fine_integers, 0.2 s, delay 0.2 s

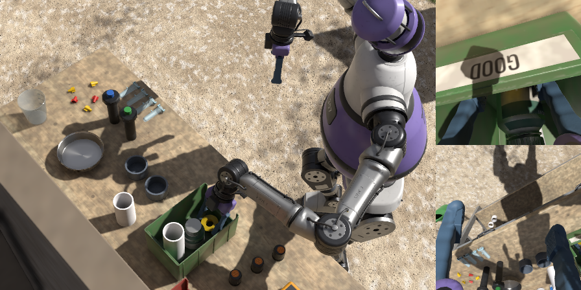R 375 33 315, 0 0 -100, 0 100 0, 100. L 551 427 36, 29 29 -91, -71 71 0, 51. Camera 549 1290 1741, -1 -56 -83, -100 -4 4
37518,3318,31535,18,31409,37,10000,55054,42712,3587,-10481,25399,2279,5127

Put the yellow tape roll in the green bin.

37512,3310,31529,18,31410,35,10000,55103,42671,2778,-10469,25399,2271,4831
